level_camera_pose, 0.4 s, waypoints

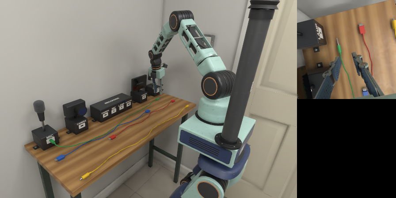R 93 527 1300, 14 97 19, 81 0 -58, 36. Base. Camera 622, 2 42 91, 100 -4 0
R523632575514597519581500442036 B500500500

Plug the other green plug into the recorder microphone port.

R523637584515597519578500438036
